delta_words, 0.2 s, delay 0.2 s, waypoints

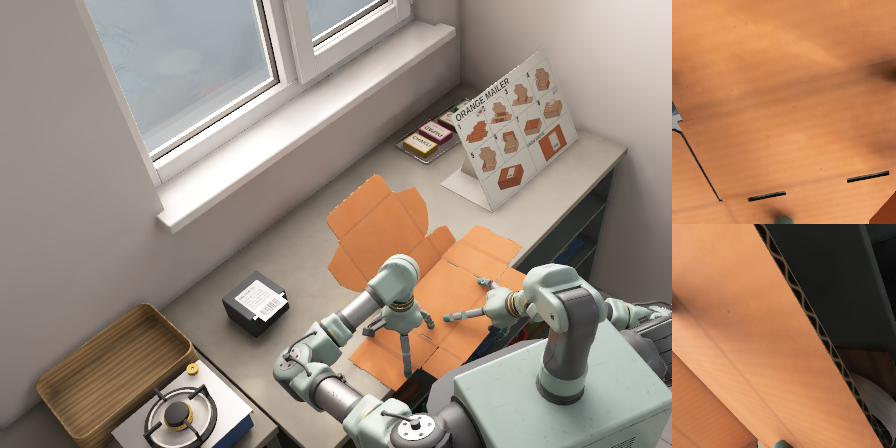R 178 1306 975, -50 73 47, -32 34 -88, 142, tips 0 -82 147, 71 41 146, -71 41 147. L -4 1272 879, -2 100 -1, -89 -1 45, 142, tips 0 82 147, 71 -41 147, -71 -41 146. Base. Camera 1291, -9 70 71, 99 13 0

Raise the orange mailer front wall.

R right 4 down 3 near 20 tipnear 1 tipright 1 close 13t500508503i500500500m514498505 L down 8 near 13 tipaway 0t500500500i500500500m498500500 B500500500
